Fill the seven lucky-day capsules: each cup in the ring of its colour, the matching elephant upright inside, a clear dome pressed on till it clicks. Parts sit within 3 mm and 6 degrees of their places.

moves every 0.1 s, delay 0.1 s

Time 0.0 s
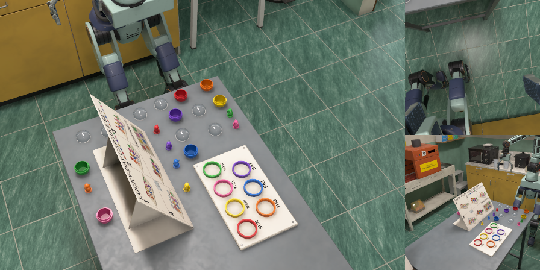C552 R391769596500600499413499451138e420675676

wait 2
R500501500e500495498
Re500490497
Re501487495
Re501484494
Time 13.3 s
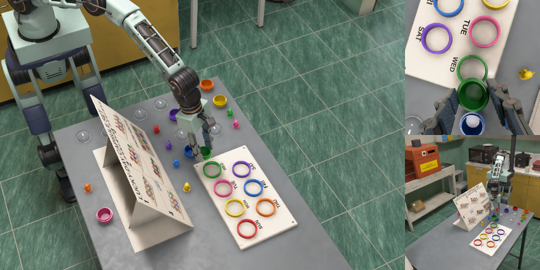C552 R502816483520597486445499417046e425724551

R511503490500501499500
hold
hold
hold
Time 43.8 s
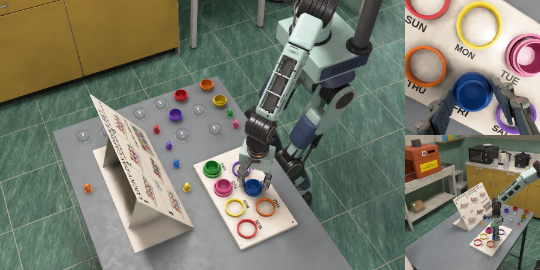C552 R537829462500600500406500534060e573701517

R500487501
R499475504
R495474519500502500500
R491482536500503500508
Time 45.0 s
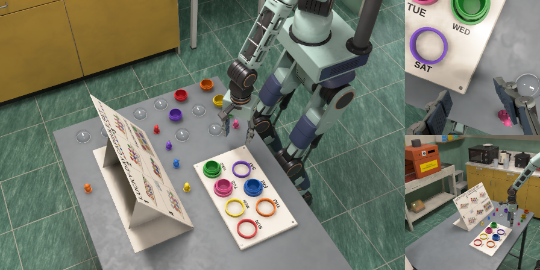C552 R524820514499600500412500548068e565678541

R486499552500505500500
R486500553501505500500
R486500552501504499500
R486501552501504499500
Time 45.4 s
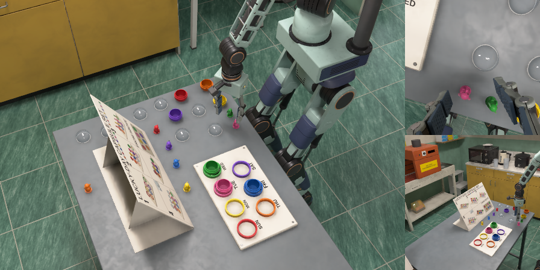C552 R518820535500600499415500553068e559674552

R487502549501504500500
R489502544
R491501535501502500500
R493500526
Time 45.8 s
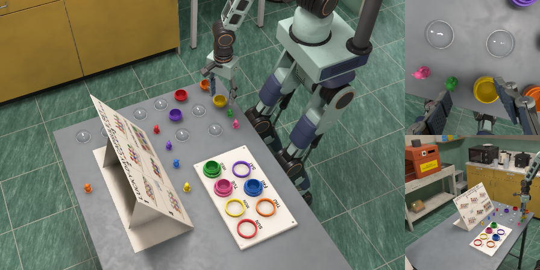C552 R513821556500600500418500557068e553673561

R496500514
hold
hold
hold
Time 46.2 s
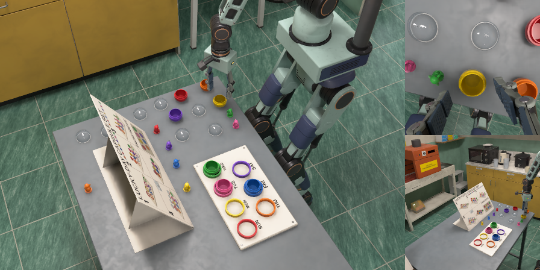C552 R512821558500600500418500557068e552673563

R500512500
R501524500
R501523500
R500515500
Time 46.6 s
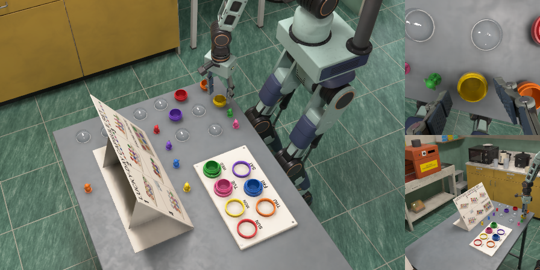C552 R512829558500600501418500557068e545677561

R500510500
R500507500
hold
R501501500
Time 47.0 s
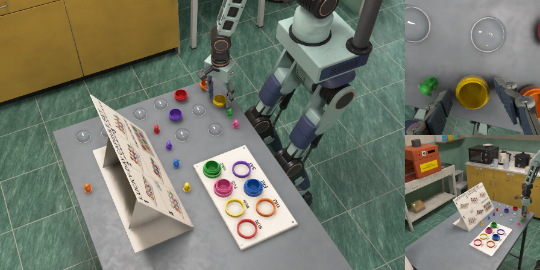C552 R512832558500600501418500557068e543679561

hold
R500500500499500500474
hold
hold
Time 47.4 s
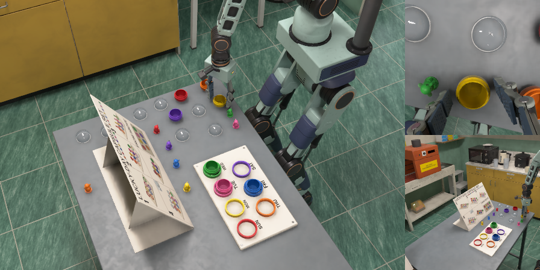C552 R513832558500600500418500557053e542679562

hold
hold
hold
hold
hold
